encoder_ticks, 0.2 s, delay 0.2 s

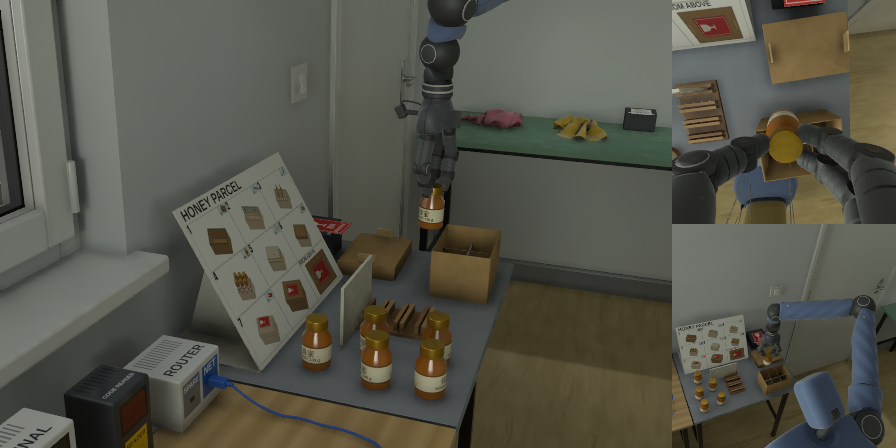R joints 112 29 -119 103 -71 14 -103, 774 -151 223, 0 -4 -100, -10 -99 4, 27, tips 0 -26 176, 15 23 177, -15 25 178. Torso joints 726. Base. Camera 349 1289 661, 38 -86 -33, -91 -41 2
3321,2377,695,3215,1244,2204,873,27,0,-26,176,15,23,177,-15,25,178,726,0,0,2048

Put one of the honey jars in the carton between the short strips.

3318,2426,685,3285,1246,2173,928,13,0,-14,172,15,15,175,-15,14,175,726,0,0,2048
